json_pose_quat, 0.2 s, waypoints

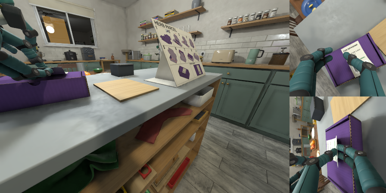R 495 203 220, 79 -11 -60, -61 -24 -76, 0, tips 0 -9 145, 12 5 146, -12 4 146. L 564 279 276, 40 6 -92, -15 -98 -12, 26, tips 0 22 145, 12 -21 147, -12 -21 147. Base. Camera 194 -16 250, 91 -16 -38, -17 -98 0
{"right": {"position": [0.495, 0.203, 0.220], "rotation": [0.235, -0.691, 0.570, -0.378], "gripper": 0.000, "thumb": [0.000, -0.009, 0.145], "index": [0.012, 0.005, 0.146], "middle": [-0.012, 0.004, 0.146]}, "left": {"position": [0.564, 0.279, 0.276], "rotation": [0.046, -0.975, 0.085, -0.200], "gripper": 0.026, "thumb": [0.000, 0.022, 0.145], "index": [0.012, -0.021, 0.147], "middle": [-0.012, -0.021, 0.147]}, "base": [0.000, 0.000, 0.000]}

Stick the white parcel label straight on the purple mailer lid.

{"right": {"position": [0.496, 0.203, 0.218], "rotation": [0.230, -0.693, 0.571, -0.376], "thumb": [0.000, 0.000, 0.141], "index": [0.012, -0.003, 0.143], "middle": [-0.012, -0.002, 0.143]}}
